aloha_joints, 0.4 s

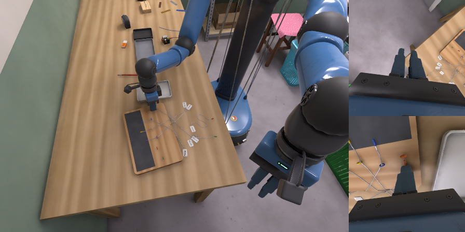R joints 3 27 89 5 -112 -137, 594 -220 32, 7 8 -99, -68 -73 -10, 0. L joints 0 85 26 0 -95 165, 816 217 330, 28 0 -96, -24 -97 -7, 14. Torso joints 574. Camera 976 100 739, -47 -25 -85, -48 88 0
[0.002, 1.486, 0.459, 0.004, -1.662, 2.886, 0.15, 0.044, 0.467, 1.551, 0.086, -1.950, -2.397, 0.00, 0.574]

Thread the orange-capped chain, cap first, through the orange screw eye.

[0.002, 1.485, 0.461, 0.004, -1.663, 2.886, 0.15, 0.056, 0.488, 1.516, 0.086, -1.932, -2.410, 0.00, 0.574]
